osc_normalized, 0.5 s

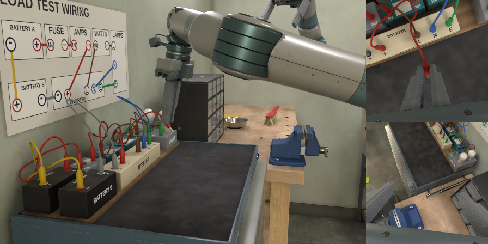R 390 -316 428, 33 56 -76, 86 -51 0, 128. L 666 168 156, 20 -3 -98, -20 -98 -1, 11. Base. Camera 362 1097 344, 26 -94 -20, -96 -27 -1

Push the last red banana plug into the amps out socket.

[0.002, 0.002, 0.000, 0.000, 0.000, 0.000, -1.00, 0.552, -0.061, -0.010, -0.274, -0.636, -0.442, 0.99, 0.000, 0.000, 0.000]
